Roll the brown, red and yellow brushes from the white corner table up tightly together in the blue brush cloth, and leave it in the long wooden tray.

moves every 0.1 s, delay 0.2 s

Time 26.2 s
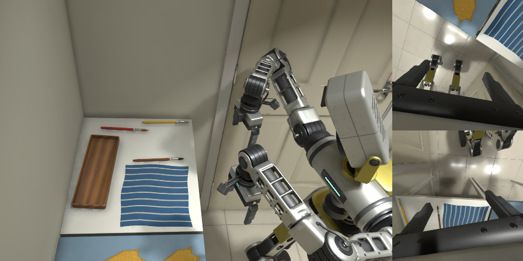C544 R564727482500600500535500406110e593690546 L555731412500600500464500593110e596690355

hold
B504500505
B515500518
B529501535
R497501498 B542502550
L499501497 B551503560
B555503566
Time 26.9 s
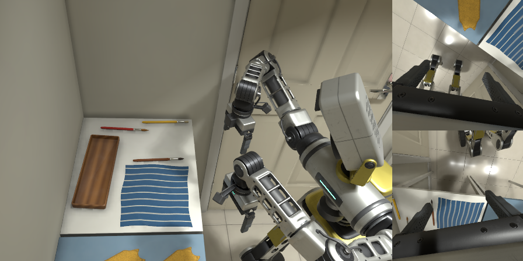C544 R553727473500600500542500409110e582690540 L549731402500600500458500591110e595690349

R500500499 B554503566
B549503561
B541502550
B529501535
L500499502 B515501518
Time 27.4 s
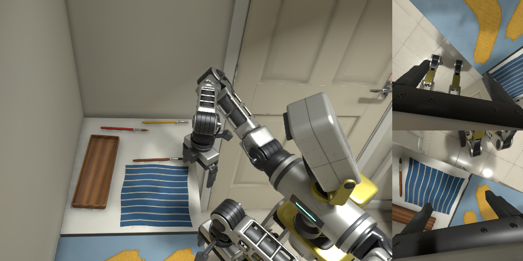C544 R522727434500600500562500422110e534690507 L535732365500600500438500578110e592690325

hold
R502499502 L501499502
hold
hold
R499500500
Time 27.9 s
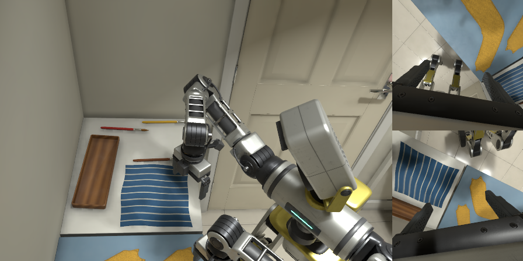C544 R517727426500600500566500425110e522690496 L533731357500600500434500575110e592690318

hold
hold
R500500500500501500494
R498501503500505500500
R496502507500511500492
R493503512500521500500
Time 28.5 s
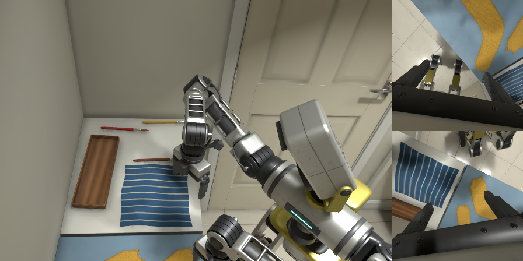C544 R517727426500600500565500424104e522690496 L533731357500600500434500575110e592690318

R491504516500529500494
R489504520500534500500e500526510
R489505520500535500494e504522511
R491504516500530500500e504516508
R494503513501523500500e500515503
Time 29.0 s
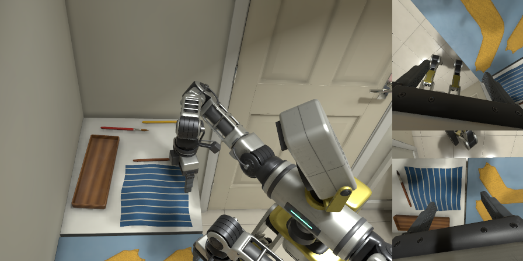C544 R512729435500600500522499402086e522700500 L533731357500600500434500575110e592690318

R494503511501519500500e501513504
R494503511500520500495e512498509
R492504515500526500500e534470518
R490506520501533500494e548453519
R489508522501537500500e542461511
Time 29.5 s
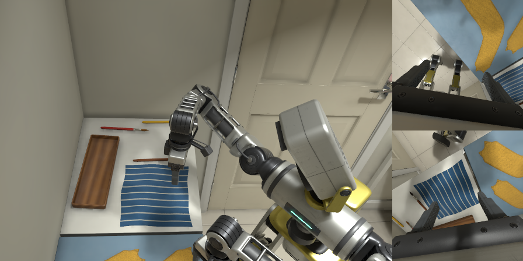C544 R508731441501600499478500403081e525706504 L533732357500600500434500575110e592690318

R488508522500538501494e530478506
R488508521500537501500e523486505
R488509521500537500494
R488510521500537500500
R488511521500537501494
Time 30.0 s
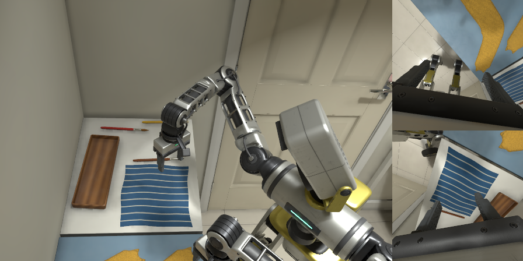C544 R502735453500600500420500440063e544690510 L533731357500600500434500575110e592690318

R488511522500537501500
R489512521500537500495
R488513521501537500500
R488514521501537500494
R488514521500538500500
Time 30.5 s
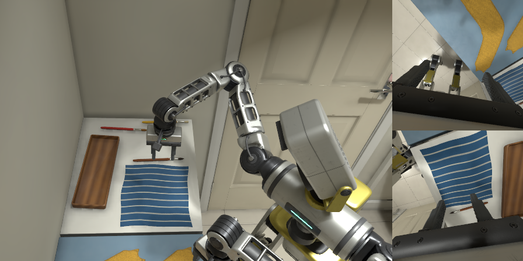C544 R495741464500600499400500506052e551684510 L533731357500600500434500575110e592690318

R489514521500538501494
R489515521500537501500
R488516521500537500494
R488517521500537500500
R488517521501537500500
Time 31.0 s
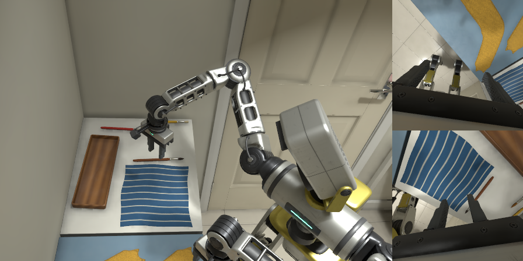C544 R489749476500600499428500570034e552680508 L533731357500600500434500575110e592690318

R489516520501535500500
R490515518500532500500
R493511514500524501500
R495506509500516501497
R498503504500508500500
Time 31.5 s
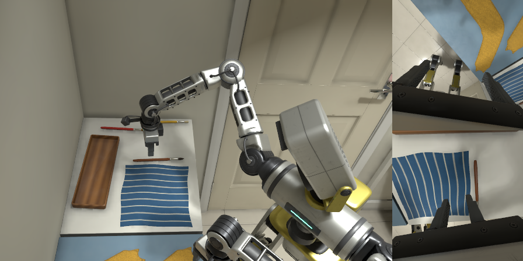C544 R483758487501600500485500599034e548679506 L533731357500600500434500575110e592690318

hold
hold
hold
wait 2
R502505503
R505511507500499500500
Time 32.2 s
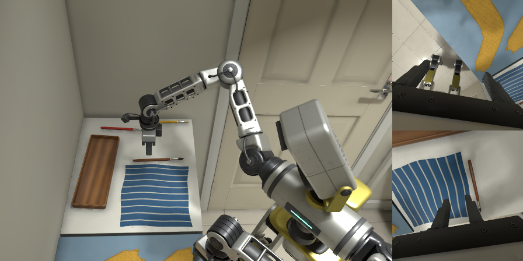C544 R482759488500600500495500600031e547679506 L533731357500600500434500575110e592690318

R508521514500498500500
R512529519500497500500
R514535522500496500500
R515536523500496500500
R513534520
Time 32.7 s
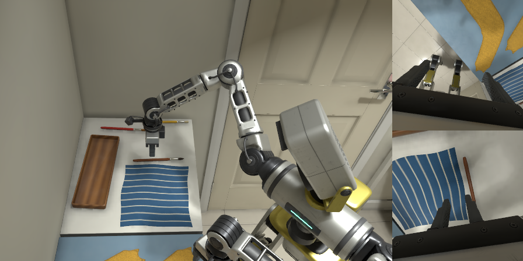C544 R485768494500600500492500600031e548681507 L533731357500600500434500575110e592690318

R509529515501498500500
R505521509
R502513504
R501506501
hold
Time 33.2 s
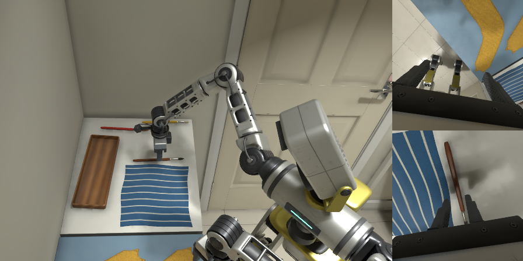C544 R491785503500600500488500599031e547685509 L533731357500600500434500575110e592690318

hold
hold
R500504500500500500497
R501508501
R502510501
R502509501
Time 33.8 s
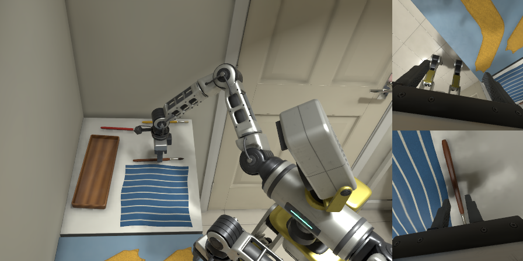C544 R491787503500600500488500599029e546686509 L533731357500600500434500575110e592690318

R501505500
hold
hold
R500500500500500500472
hold
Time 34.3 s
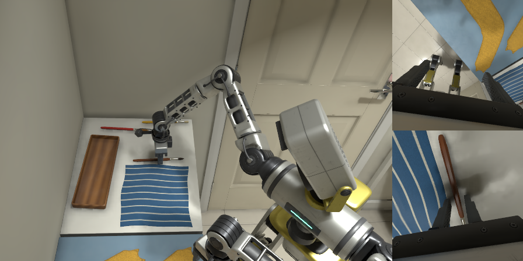C544 R492790503500600500488500599028e545687509 L533731357500600500434500575110e592690318

hold
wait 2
R500497500
R500493499
R499489493
R499487485500501500500
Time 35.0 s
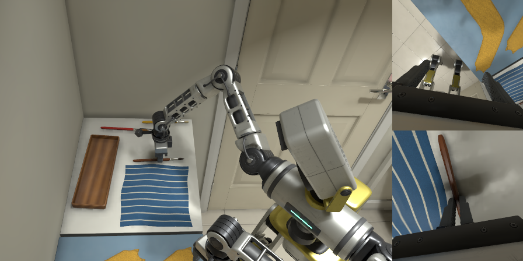C544 R492790503500600500488500599010e545687509 L533731357500600500434500575110e592690318

R498490472500503500500
R497495461500504500500
R497500456500504500500e487502495
R497503457499504500500
R497507467
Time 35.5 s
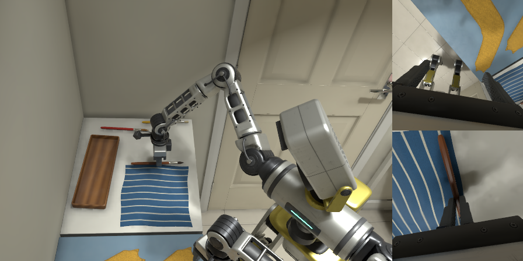C544 R491785492500600501491499600010e544683507 L533731357500600500434500575110e592690318

R498511479500502500500
R499511490
R500508497
R500504500
hold
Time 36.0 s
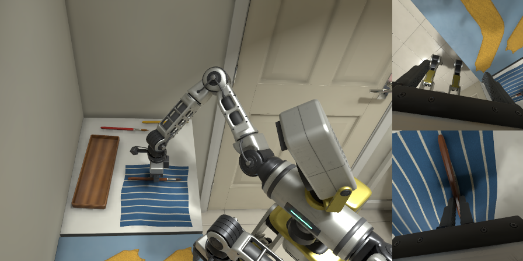C544 R490789477501600500496500600010e537687505 L533731357500600500434500575110e592690318

hold
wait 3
R500500501
hold
hold
hold
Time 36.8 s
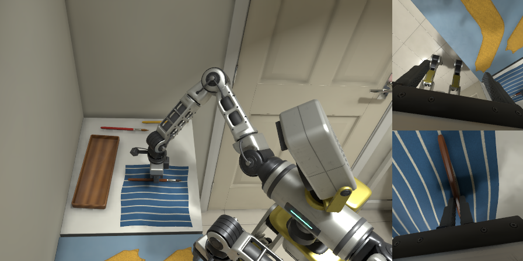C544 R490790477500600500496500600010e537688505 L533731357500600500434500575110e592690318

R500500500500500500510
R500500500500500500507
hold
hold
R500498500
R500495500
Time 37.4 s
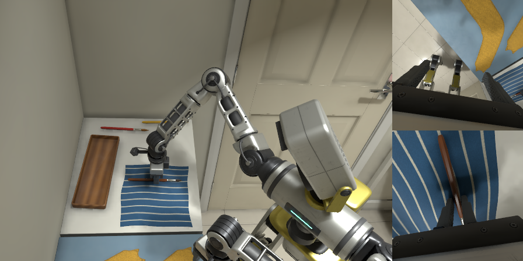C544 R490790477500600500496500600017e537688505 L533731357500600500434500575110e592690318

R499492503500500501503
R496490508
R491490517500500503503
R486493528500500505500
R481496537499500506500
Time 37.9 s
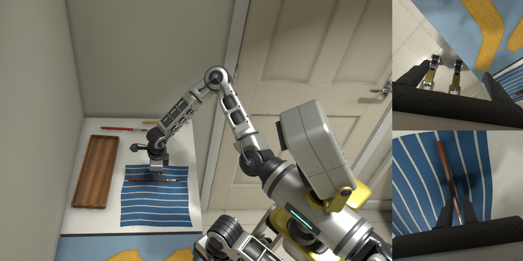C544 R489786480499600500496500600021e539686506 L533731357500600500434500575110e592690318

R478498543500501507500
R477500546500501508505
R477500546500501508500
R477500546500501507500
R476500546500500507500
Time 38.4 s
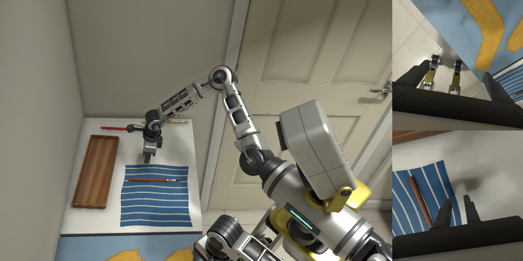C544 R478785501486599499497500600026e543687508 L533731357500600500434500575110e592690318

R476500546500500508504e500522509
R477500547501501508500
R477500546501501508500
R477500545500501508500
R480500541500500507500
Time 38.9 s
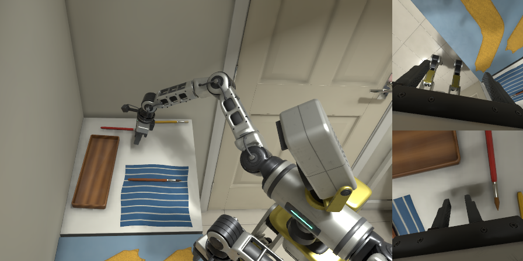C544 R465785526473596499498500600030e543697512 L533731357500600500434500575110e592690318

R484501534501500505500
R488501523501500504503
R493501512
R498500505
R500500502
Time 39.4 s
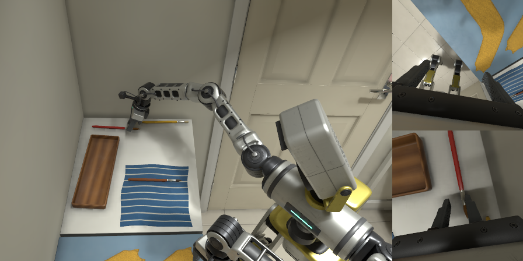C544 R456785544463593499498500600033e536709512 L533731357500600500434500575110e592690318

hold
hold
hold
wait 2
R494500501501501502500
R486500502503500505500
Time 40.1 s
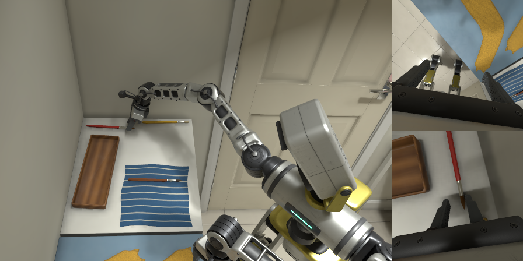C544 R455785544463593499498500600033e535710512 L533731357500600500434500575110e592690318

R479500503505500507500
R475499505506500508500
R477499504505499507500
R483500503504499505496
R492504502503500503500
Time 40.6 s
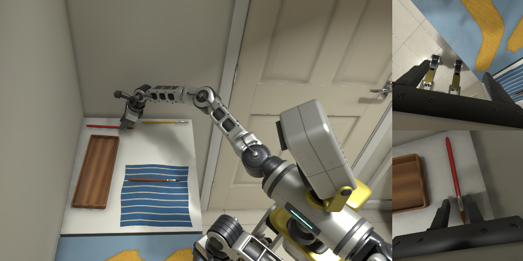C544 R446785546453588506499493600033e532712510 L533731357500600500434500575110e592690318

R497508501
R500510501
R500509500
R500505499
R500502500
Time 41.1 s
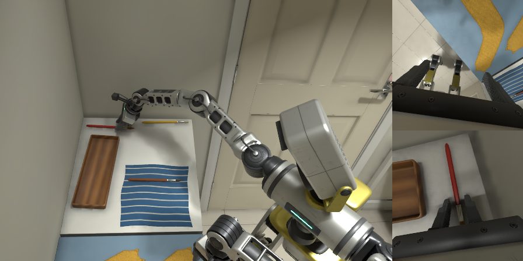C544 R443788547450586509499489599029e529715508 L533731357500600500434500575110e592690318

hold
hold
hold
R500500500500500500471
hold
hold
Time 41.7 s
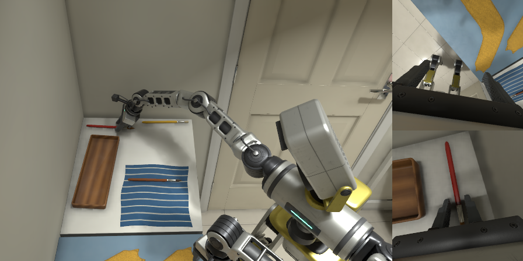C544 R443789547450586509499489599029e528716508 L533731357500600500434500575110e592690318

hold
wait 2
R500494500
R501488499
R505482496499500500500
R508479490
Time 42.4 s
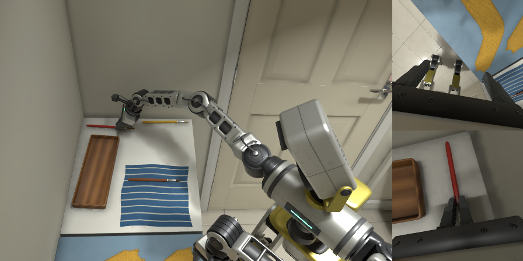C544 R443788547450586509499489599009e529715508 L533731357500600500434500575110e592690318

R516482481499500500500e528476512
R524488471
R530494463498499500500
R534499459497499500500
R535501457497499500500
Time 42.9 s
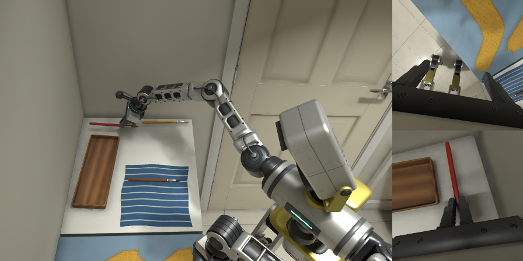C544 R450779539450586508499490600009e540704513 L533732357500600500434500575110e592690318

R535501457497499500500
R535501458497499499500
R535501459498499499500
R533501460498499500500
R532502461497499500500
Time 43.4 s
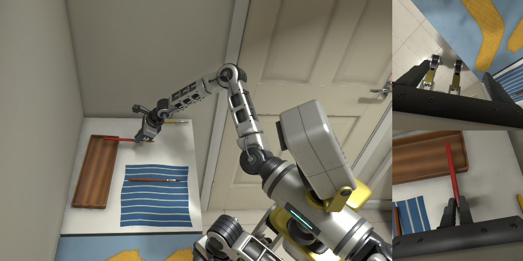C544 R468779517450586504498494600009e550684510 L533731357500600500434500575110e592690318

R532502461497499499500
R534501460498499499500
R533503462498499500500
R530506465498500500500
R522513474498500500500
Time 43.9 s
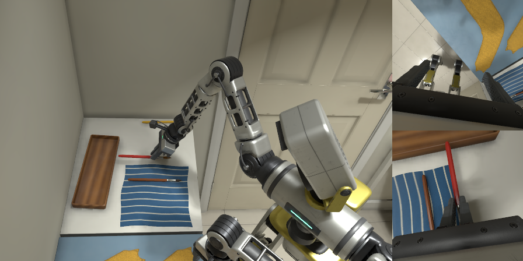C544 R487779496450587500496498600009e539664487 L533731357500600500434500575110e592690318

R514519483
R507520491
R503516498
R500510500
hold
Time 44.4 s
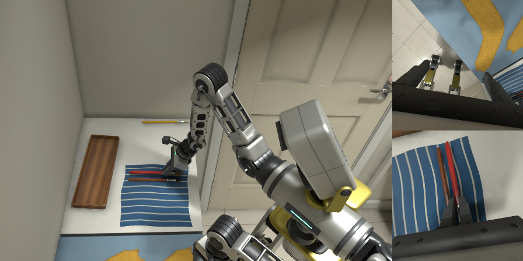C544 R497786483450587498496500600009e527667478 L533731357500600500434500575110e592690318

hold
hold
R500500500500500500510
R500500500500500500508
hold
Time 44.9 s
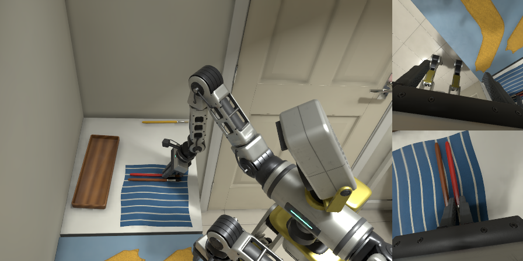C544 R497789483450587498496500600009e525669479 L533731357500600500434500575110e592690318

hold
R500499500
R500497500
R500495502500500499500
R500492508500500498500
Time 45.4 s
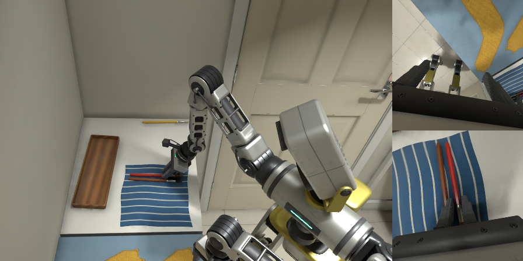C544 R497788483450586498496500600017e525669479 L533731357500600500434500575110e592690318

R500491516501500497504
R499494527502499495500
R499497535503499493506
R499499532502500494500
R500500525502500495500e522504522
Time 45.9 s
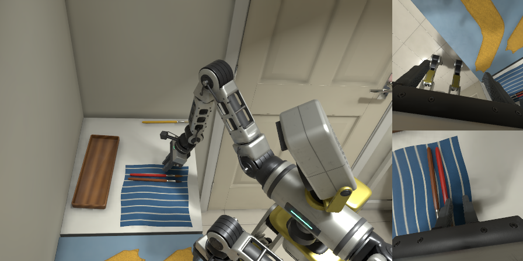C544 R497785492455589499495498600023e532665482 L533731357500600500434500575110e592690318

R500500522502500496500
R499499522502500496500e540515536
R499499527502500495500e545523539
R499500538503500493503e536528533
R499501548504500490505
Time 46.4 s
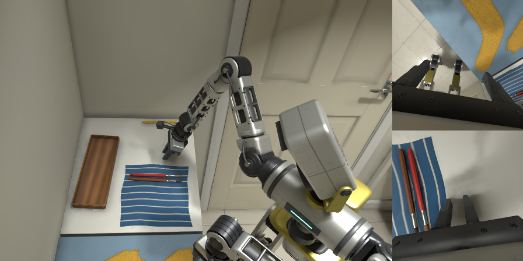C544 R496785506463593502494495600023e549669499 L533731357500600500434500575110e592690318

R500500551504500489500
R500500551503500490500
R499500551504500490500
R499500552504500490504
R499499552504499490500
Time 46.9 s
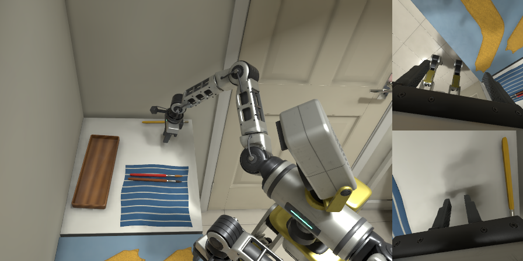C544 R496785532480598508493490599028e560683512 L533731357500600500434500575110e592690318

R499499548504499491500
R499501540504500492500
R500502529503500494500
R500502517
R500502508
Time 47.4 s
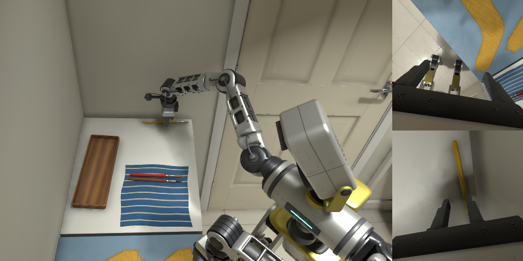C544 R495785556497599514490486598032e551695515 L533731357500600500434500575110e592690318

hold
hold
hold
R501503501501501500496
R501508501
R501510501
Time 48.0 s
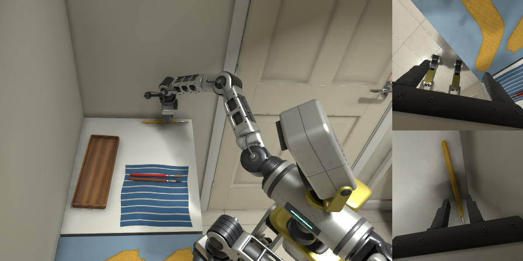C544 R495786559498599515490485598032e548698515 L533731357500600500434500575110e592690318

R501509501
R501506501
hold
hold
R500499500500500500472
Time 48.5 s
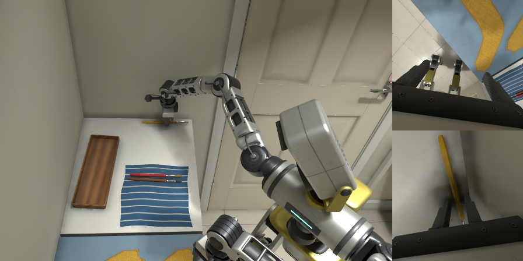C544 R496790560498599516490484598028e547700515 L533731357500600500434500575110e592690318

hold
hold
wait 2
R500497500
R500493499
R500490494499500500500
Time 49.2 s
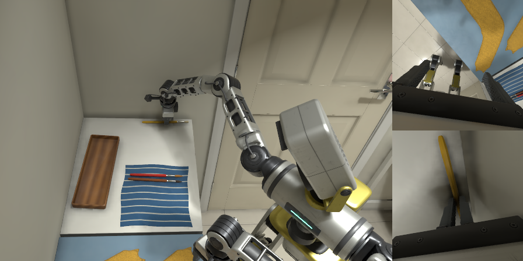C544 R496790560498599516490484598010e547700515 L533731357500600500434500575110e592690318

R499489486
R497491473498501500500e507487498
R496494462497501500500
R496497454497501499500
R495499450497501499500
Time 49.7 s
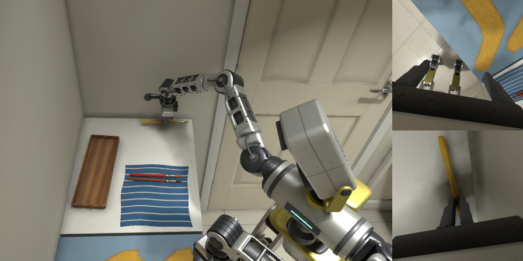C544 R495785554498599514491486599010e550695514 L533731357500600500434500575110e592690318

R495500448496501500500
R495501447496501500500
R496500447496501500500
R495500448496501500500
R495500448496502500500
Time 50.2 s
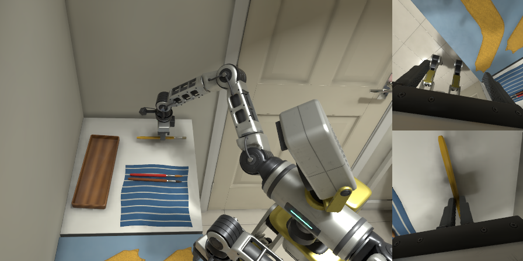C544 R493784527499600509493491599010e549686510 L533731357500600500434500575110e592690318

R495501448496501499500e491499496
R495502452497501500500e490502497
R496504458497501500500
R497508469
R498511481498501500500
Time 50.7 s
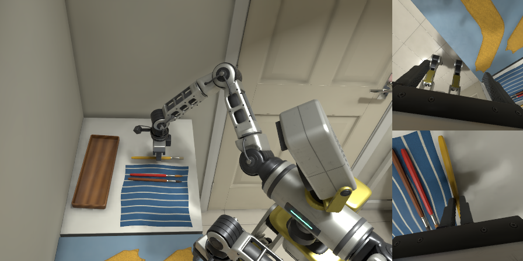C544 R491785499500600503495497600010e545683507 L533731357500600500434500575110e592690318

R499510491
R500508498
hold
R500501501
hold
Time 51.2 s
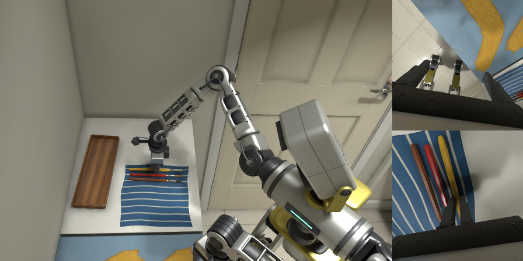C544 R490789489500600500496500600010e540686506 L533731357500600500434500575110e592690318

hold
R500500500500500500510
R500500500500500500507
hold
hold
R500499500
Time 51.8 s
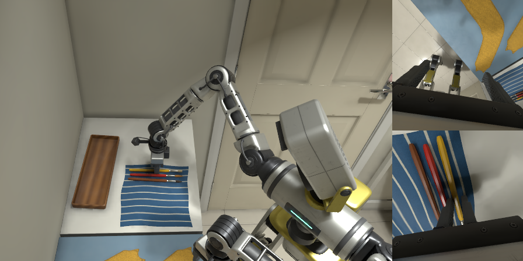C544 R490790489500600500496500600017e540686506 L533731357500600500434500575110e592690318

R500496500
R500493504500500500503
R500492510
R499495515
R499499516
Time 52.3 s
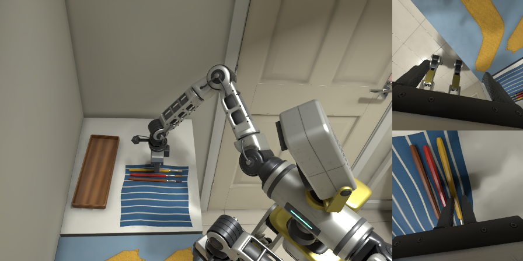C544 R490788491500600500496500600020e541685506 L533731357500600500434500575110e592690318

R499503512
R500507506
R500509501499500500500
R500510500498500500500
R500508499
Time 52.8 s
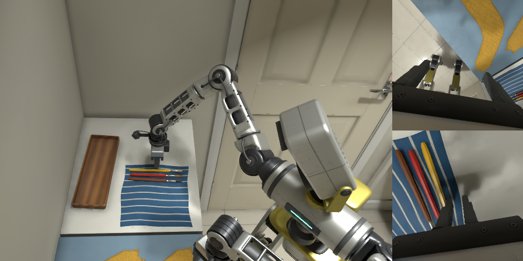C544 R489789496500600499496500600020e542685507 L533731357500600500434500575110e592690318

hold
hold
R500501500500500499480
hold
hold
